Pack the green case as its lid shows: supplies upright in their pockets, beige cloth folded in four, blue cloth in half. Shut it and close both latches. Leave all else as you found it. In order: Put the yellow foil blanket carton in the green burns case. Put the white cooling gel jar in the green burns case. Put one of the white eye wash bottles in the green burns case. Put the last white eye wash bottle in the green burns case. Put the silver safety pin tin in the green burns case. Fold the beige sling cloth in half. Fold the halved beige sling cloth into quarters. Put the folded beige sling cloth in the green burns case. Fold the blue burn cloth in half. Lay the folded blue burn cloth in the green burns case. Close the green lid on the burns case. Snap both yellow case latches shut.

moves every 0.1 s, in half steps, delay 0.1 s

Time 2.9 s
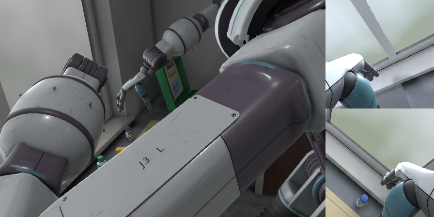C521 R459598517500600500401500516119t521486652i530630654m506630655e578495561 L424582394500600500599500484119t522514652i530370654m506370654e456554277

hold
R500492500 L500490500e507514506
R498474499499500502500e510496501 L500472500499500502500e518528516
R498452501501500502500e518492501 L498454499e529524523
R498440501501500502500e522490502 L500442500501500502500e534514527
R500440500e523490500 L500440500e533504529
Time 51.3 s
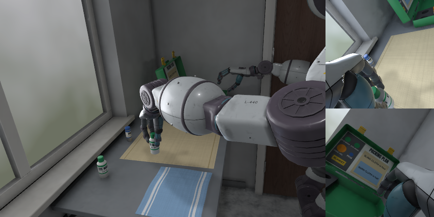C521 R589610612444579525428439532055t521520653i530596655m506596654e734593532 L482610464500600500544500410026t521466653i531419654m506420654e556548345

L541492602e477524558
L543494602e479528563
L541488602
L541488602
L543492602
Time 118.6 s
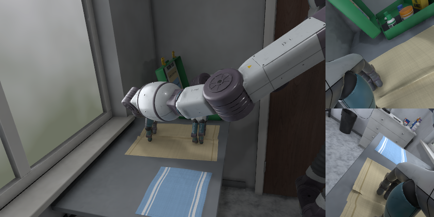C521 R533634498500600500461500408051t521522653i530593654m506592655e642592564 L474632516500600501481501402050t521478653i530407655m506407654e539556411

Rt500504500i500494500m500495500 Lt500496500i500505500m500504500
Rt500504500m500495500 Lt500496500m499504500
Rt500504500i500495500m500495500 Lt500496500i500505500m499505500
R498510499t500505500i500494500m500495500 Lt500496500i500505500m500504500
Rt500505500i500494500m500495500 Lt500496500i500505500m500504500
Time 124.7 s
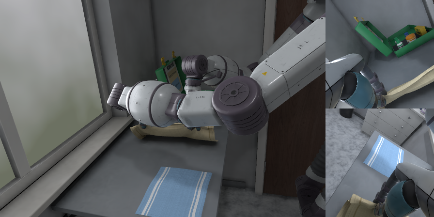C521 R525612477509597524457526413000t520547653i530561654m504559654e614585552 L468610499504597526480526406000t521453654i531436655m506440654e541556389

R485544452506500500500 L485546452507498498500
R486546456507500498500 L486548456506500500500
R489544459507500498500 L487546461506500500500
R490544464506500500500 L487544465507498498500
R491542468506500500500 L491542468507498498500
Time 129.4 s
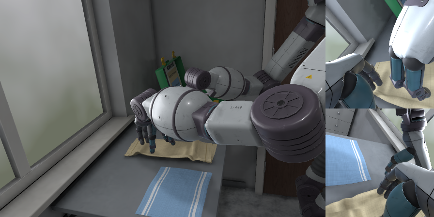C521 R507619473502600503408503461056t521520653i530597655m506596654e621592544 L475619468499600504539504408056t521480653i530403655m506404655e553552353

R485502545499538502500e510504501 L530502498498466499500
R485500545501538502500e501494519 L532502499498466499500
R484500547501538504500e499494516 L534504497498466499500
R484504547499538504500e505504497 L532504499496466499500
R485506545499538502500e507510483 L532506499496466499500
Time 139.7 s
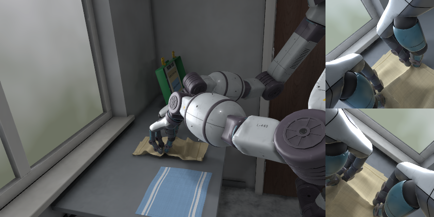C521 R498626497500600499403500523000t521545654i531563655m507559654e625594543 L489627470500600501583501444000t522450651i530432654m506433653e564565352

hold
hold
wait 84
L500500500499496498500
Rt501514495i499494497m499502499 L500500500501496496500
Rt500500498i499507500m499513501 L498500499506496493500
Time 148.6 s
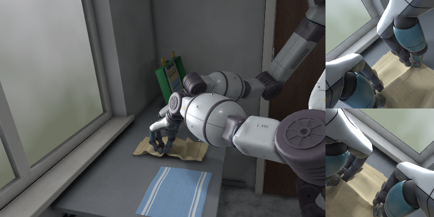C521 R498626497500600500403500523000t521545654i531563655m507559654e625594543 L489627470500600502583501445000t522450651i530432654m506433653e565565352

Rt500490499i499514500m499522502 L497498497508498494500
R500504500t501488499i500519500m500518501 L497498497510498493500
R500506500501500502500t500489501i500516500m500511500 L499500498510498493500
R502508501499500502500i500507499 L501500498510498495500
R502510501t500499500i500501499m500501500 L501500498509500496500
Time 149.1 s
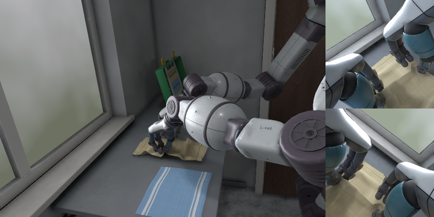C521 R498627497500600501403499524025t521535653i530581655m506581654e625595542 L489627470504599510584502446000t522450651i531432654m506433653e566565350

R501510498498500501500 L499500498507500498500
R501510498 L499502498504500499500
R502510499498500501500
R502508499498500501500
R500504500
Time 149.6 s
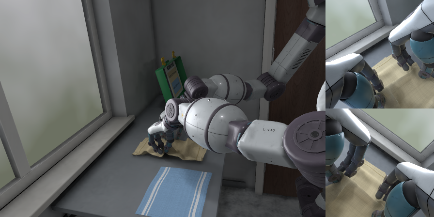C521 R498629497499600499403499524027t521534653i530582654m506582654e627596542 L489627470506599516584503446000t522450651i531432654m506433653e567565348

R500502500
hold
hold
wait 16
R498506501t500502500i500499500m500497500
R498510501t500504500i500497500m500495500
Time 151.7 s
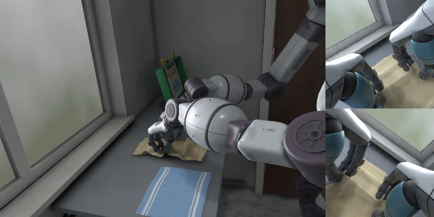C521 R498630496498600499403499524027t521534653i530582654m506582654e627596542 L489627470506599516584503446000t522450651i531432654m506433653e567565348

R498510501m500495500
R498508501t500504500i500497500m500495500
R498506499t500503500i500497500m500495500
Rt500503500i500497500m500495500
Rt500503500i500496500m500495500
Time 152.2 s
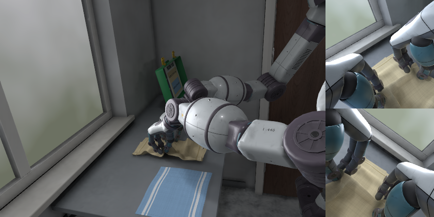C521 R498632497498600499403499524016t522539653i530578654m506574655e627596541 L489627470506599516584503446000t522450651i531432654m506433653e567565348

Rt500503500i500496500m500495500
Rt500503500i500496500m500495500
Rt499503500i500496500m500495500
Rt499504500i500496500m500494499
Ri500496500m500494499
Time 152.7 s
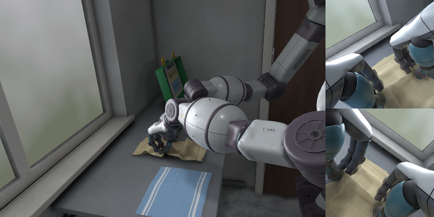C521 R498632497498600499403499524005t522544653i530572654m506567655e627596541 L489627470506599516584503446000t522450651i531432654m506433653e567565348

Rt500504500i500496500m500495500
Rt500504500i500496500
R500496500t500505500i500495500
R500492500t500506500i500495500
R500488500t500502499i500494499
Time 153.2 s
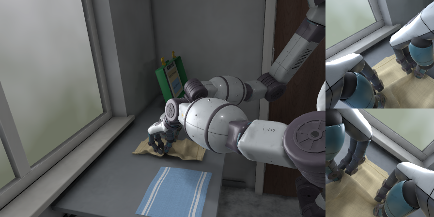C521 R498632497498600499403499524000t521546654i530568655m505562655e627596541 L489627470506599516584503446000t522450651i531432654m506433653e567565348

R501486498t501507498i500495498
R501484498t501514496i500492497m501496498
R501484498t502520494i499489496m501494497e494496507
Rt502521493i499488495m501493496
Ri499487495
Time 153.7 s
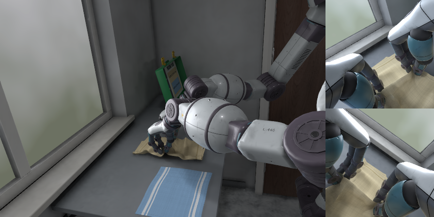C521 R498628496498600499403499524000t522547654i530566655m506562655e626595542 L489627470506599516584503446000t522450651i531432654m506433653e567565348

hold
R500498500
hold
hold
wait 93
R501478502499502502500t502523492i499485494m501493496 L501478502501500502500t501487496i499510497m501503499
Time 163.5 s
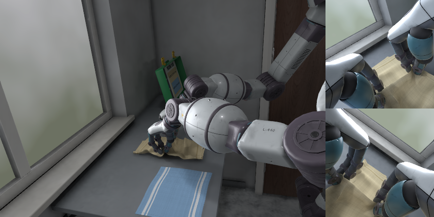C521 R498628496498600499403499524000t522548654i530566655m506561655e626595542 L489627470506599516584503446000t522450651i531432654m506433653e567565348

R503454505501502504500t503534486i498477490m501489494e491488524 L503452505t503477490i499517493m501507497
R504428507502500507500t504539482i498474488m501487493e484482533 L504424507503500505500t504472487i498521491m501509496
R505414510502500507500e484484525 L504410509505500506500t504471486i498522490m500509496e488472484
R506406508502502507500e485486514 L503402511504500507500e486470485
R504398509502502507500e480484513 L503396511504500507500t507471487i503523490
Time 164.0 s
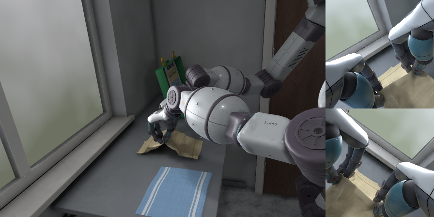C521 R499614498494600500403494524000t522548654i530566655m507561655e624593547 L490613471503598518584508446000t519449651i526431654m506435653e566561345

R507402512502502507500e481484515 L509400513505500506500
R513406520504504507500e484484518 L511402520505500506500t507470487m501509496
R521410535504504509500e498486529 L520408537504500507500t505470486i500524489
R532424553504504509500e515490540 L532422555504502507500
R544446569504504509500e535494552 L543444573506504508500m501509496
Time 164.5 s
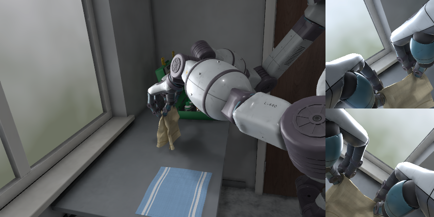C521 R501588503485599503405485527000t522548654i530566655m507561655e621589553 L492586476496597522583516447000t521449651i530431654m505436653e561555345

R552460580504506509500e550496558 L549458581505504510500
R554470585502506507500e561496562 L554470587506504508500
R552474584502506507500e565494561 L554472587506504508500t504470486
R551476582502506507500 L551476582506502508500
R548480577502506507500 L548482577504502507500
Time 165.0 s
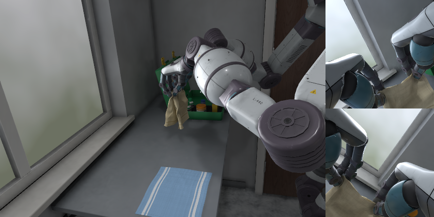C521 R514577524477597506408476531000t522548654i530566655m507561655e635587568 L505574498489595528580525445000t522449651i532431654m505436653e557562359

R538482561502504507500 L538484561503502505500
R527488541 L527486543503502505500
R513494520502502501500 L515494521
hold
hold
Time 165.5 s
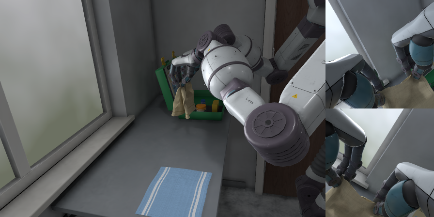C521 R524573538473596508410472533000t522548654i530566655m507561655e648586577 L514570512485594530578531445000t522448651i532431654m505436653e556569372

hold
hold
hold
hold
hold
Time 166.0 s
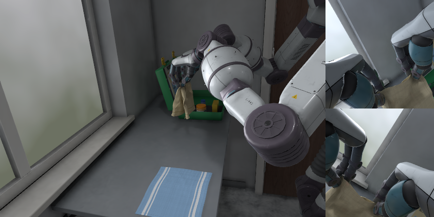C521 R523573538473596509410472534000t522548654i530566655m507561655e647586577 L514570512485594531578531445000t522448651i532431654m505436653e556569372

hold
hold
hold
hold
hold
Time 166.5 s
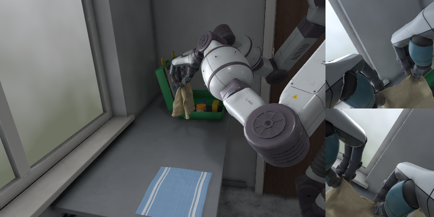C521 R523573538473596509410472534000t522548654i530566655m507561655e647586577 L514570512485594531578530445000t522448651i532431654m505436653e556569372

hold
hold
hold
hold
hold
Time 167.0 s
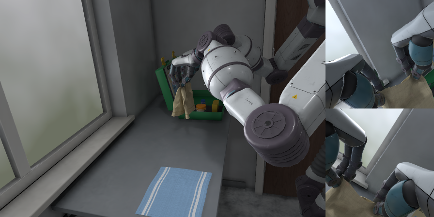C521 R523573538473596509410472534000t522548654i530566655m507561655e647586577 L514570512485594531578530445000t522448651i532431654m505436653e556569372

hold
hold
hold
hold
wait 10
Re503518476
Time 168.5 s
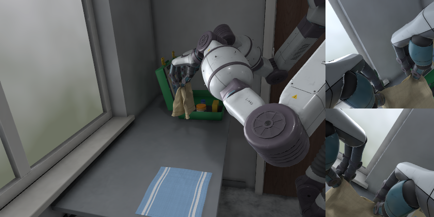C521 R523573538473596509410472534000t522548654i530566655m507561655e647586577 L514570512485594531578530445000t522448651i532431654m505436653e556569372

Re505538447
Re503544432
Re502542430
Re501540427
R500502500e499538425
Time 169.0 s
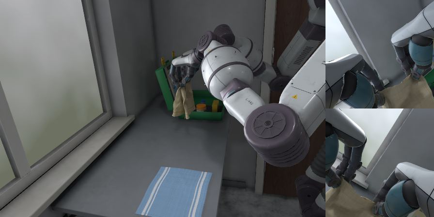C521 R523573538473596508410472534000t522548654i530566655m507561655e648594564 L514570512485594531578530445000t522448651i532431654m505436653e556568372

Re498534422
Re496530420
Re496526420
Re495524419
Re494520427
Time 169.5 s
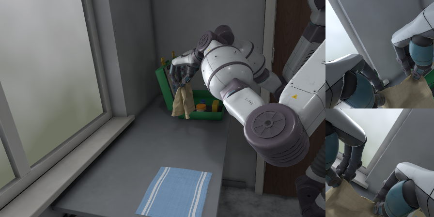C521 R523573538473596508410472534000t522548654i530566655m507561655e647602543 L514570512485594531578531445000t522448651i532431654m505436653e556568372

hold
hold
hold
hold
hold
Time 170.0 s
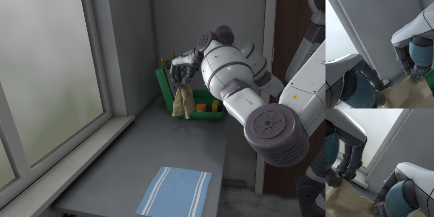C521 R523573538473596509410472534000t522548654i530566655m507561655e646605534 L514570512485594531578531445000t522448651i532431654m505436653e556569372

hold
hold
hold
R515500519499502502500e522496540 L513500520502502501500
R531500543501504502500e542494564 L529500542501506502500
R551502567501506502500e559498555 L549502567503508505500e497518553
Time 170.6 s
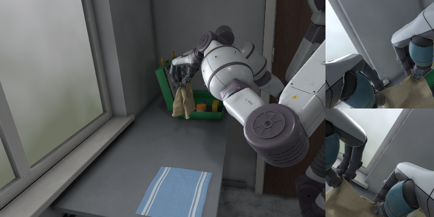C521 R524573539472596509411471534000t522548654i530566655m507561655e647604537 L515570513485594531578531445000t522448651i532431654m505436653e556569373

R562500581501508504500e572500540 L559498582505508506500e499524568
R566500586503510505500 L564500588505508506500e504528578
R568500587503510505500 L564500588505508506500e505526583
R568502587501510504500 L566502588505508506500e509524582
R570504587501510504500 L568502589503508505500
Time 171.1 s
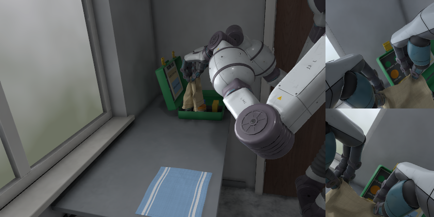C521 R540573560469594513415467540000t522548654i530566655m507561655e666604549 L530571534483592536572536441000t522448651i532431654m505436653e556575391

R571504585503510505500 L570502587503508505500
R573510584503508503500 L573508586503508503500e520522581
R576510583501506502500 L574510582503506503500e523520580
R576510581502506501500 L574510580503504503500e528520581
R577514579502504501500 L579512579e535520581
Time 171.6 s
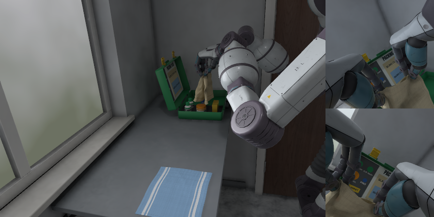C521 R560574583467593516419463546000t522548654i530566655m507561655e691601554 L549572557483590539566540437000t522448651i532431654m505436653e561581414

R579514577502504501500 L579516577501502502500e537518580
R581514578 L580516576501504502500e540516578
R580516576500504500500 L580516576e543514575
R579518573 L581516574502502501500e543510573
R578524567501502502500 L578520567502502501500e523496563
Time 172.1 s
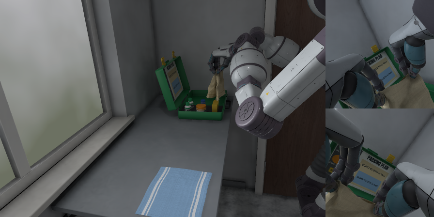C521 R581578603467593518421463548000t522548654i530566655m507561655e716593556 L571576578483590540564541436000t522448651i532431654m505436653e572586435

R572540544 L573540542502502501500e493482538
R559554519500502500500 L559552517e475476514
R537562502 L535562500e487492494
R511562497 L511560499e502508486
R475544507 L477544508
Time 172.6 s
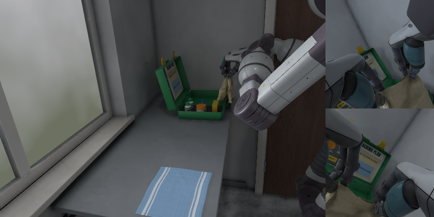C521 R598590613467593518421462549000t522548654i530566655m507561655e735588547 L588587587482589542563543436000t522448651i532431654m505436653e572583444

R448528522 L446528520
R433520528 L432522526e480484498
R436524527 L434524526e479484500
R439526522 L439526522e483486501
R444526521501500502500 L444528519502500501500e487490500
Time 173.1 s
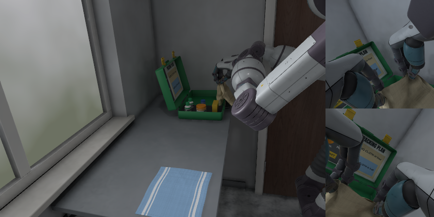C521 R588598617467593518421463549000t522548654i530566655m507561655e723592550 L577595592483589541563542435000t522448651i532431654m505436653e570582443

R444528521 L444528521
R446530522 L444532521
R446532522501502502500 L444534521501500502500
R446534522e448518499 L446534520e494492507
R451536519e452514500 L451536519e494492507
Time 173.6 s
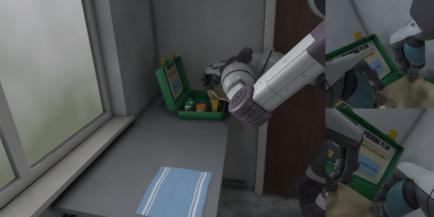C521 R571606624466592519422461549000t522548654i530566655m507561655e709596554 L560604599482589542563543436000t522448651i532431654m505436653e568579444

R456536516501500502500e458510500 L455536518504500501500e498494508
R458538517503500503500e461510499 L458538517e493490508
R460538515e463508499 L462538516e478474512
R463540514e465508498 L463540514502500501500e471466514
R464540515501500502500e467506499 L465540513e477470516
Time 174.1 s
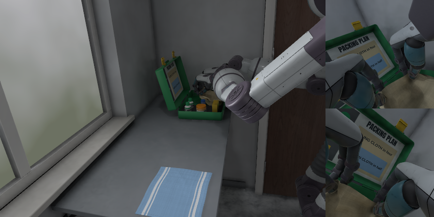C521 R560616629465592520423460549000t522548654i530566655m507561655e698599555 L549613603481588543563545436000t522448651i532431654m505436653e565575448

R469540512501500502500e474506497 L470542510502500501500e492486514
R476538512e476506495 L474538509
R481538507501500502500 L479536506501500502500
R482532505 L484532506
R489518503501500502500 L491520504
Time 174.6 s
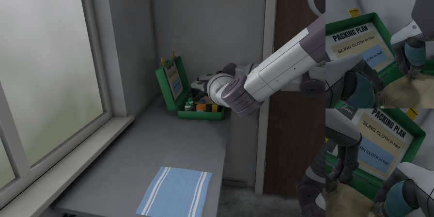C521 R551627633464591521423458548000t522548654i530566655m507561655e690601555 L540625607480588544563546437000t522448651i532431654m505436653e563572451

L498506501502500501500
R502500501
hold
hold
hold
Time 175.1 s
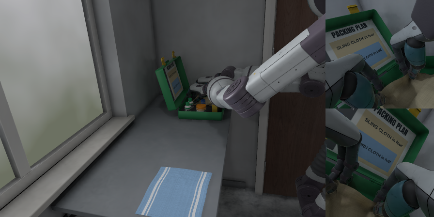C521 R550630633463590521423457548000t522548654i530566655m507561655e689601555 L539627607480587545562547437000t522448651i532431654m505436653e565573452

hold
hold
hold
hold
hold
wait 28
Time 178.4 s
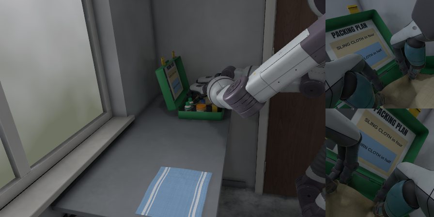C521 R550630633463590521424457548000t522548654i530566655m507561655e689601555 L539627607480587545562547437000t522448651i532431654m505436653e565573452

hold
hold
hold
hold
hold
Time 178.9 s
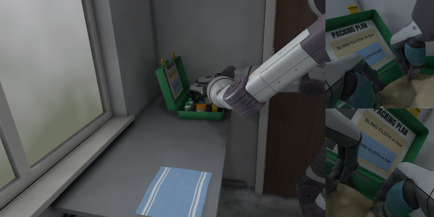C521 R550630633463590521424457548000t522548654i530566655m507561655e689601555 L539627607480587545562547437000t522448651i532431654m505436653e565573452

hold
hold
hold
hold
hold
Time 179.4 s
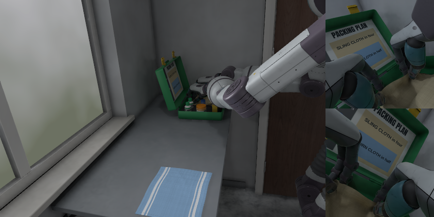C521 R550630633463590521424457548000t522548654i530566655m507561655e689601555 L539627607480587545562547437000t522448651i532431654m505436653e565573452

hold
hold
hold
hold
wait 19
R500498500503500505500t504535484i498476489m500489493 L499498502503500505500t504473487i497522490m501507496
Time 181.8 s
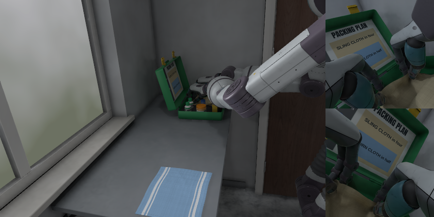C521 R550630633463590521424457548000t522548654i530566655m507561655e689601555 L539627607480587545562547437000t522448651i532431654m505436653e565573452

R500498500505500512500t502520491i499489494m499499496 L501498502505500512500t502487494i498511495m501499498
R501498502506500516500t500499498i499505499m500513500 L502498501505500518500t501505500i500497499m500490501
R499496504506500521500t499490500i499512500m500517501 L501496502506500521500t501513502i503492500m500487502
R493494504506500521500t499487500i499512499m501516501 L496494505506500521500t500515503i501491501m500488503e512510501
R488496505505500518500i500508500m500507500 L492492506507500519500t500511502m500494501
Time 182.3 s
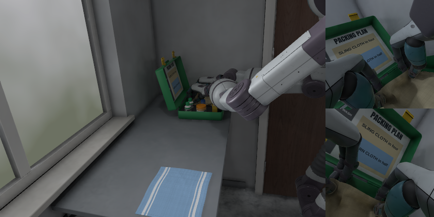C521 R549628634453585525429447546003t522547652i530571654m506571654e692601552 L539626608470582548556556439004t522452651i530428654m506427653e568576452

R484492506504500516500t500497500i500502500 L488488505506500514500t500503500i500498500m500499500
R484488506505500512500 L486488504504500509500
R484486506m500499500 L484486506t500499500
R484484506 L481486507
R484484506 L479488506e485482508
